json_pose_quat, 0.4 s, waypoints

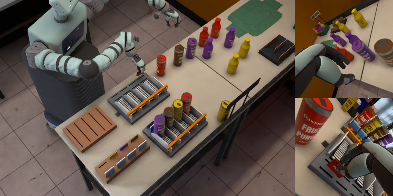R 510 63 85, 1 -1 -100, 95 -31 1, 0, tips 13 35 104, 18 47 105, 2 46 104. L 551 343 213, 0 0 -100, -83 -56 0, 23, tips 13 -22 104, 20 -57 105, 5 -57 105. Base. Camera 1129 -915 1511, -29 49 -82, 86 51 0
{"right": {"position": [0.510, 0.063, 0.085], "rotation": [0.006, 0.809, 0.588, -0.001], "gripper": 0.000, "thumb": [0.013, 0.035, 0.104], "index": [0.018, 0.047, 0.105], "middle": [0.002, 0.046, 0.104]}, "left": {"position": [0.551, 0.343, 0.213], "rotation": [0.001, -0.883, 0.469, -0.002], "gripper": 0.023, "thumb": [0.013, -0.022, 0.104], "index": [0.020, -0.057, 0.105], "middle": [0.005, -0.057, 0.105]}, "base": [0.000, 0.000, 0.000]}

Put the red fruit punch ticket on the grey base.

{"right": {"position": [0.509, 0.067, 0.066], "rotation": [0.005, 0.808, 0.589, 0.003], "thumb": [0.014, 0.048, 0.098], "index": [0.017, 0.041, 0.103], "middle": [0.003, 0.040, 0.101]}, "left": {"position": [0.551, 0.342, 0.213], "rotation": [0.001, -0.883, 0.470, -0.002], "thumb": [0.012, -0.021, 0.104]}}
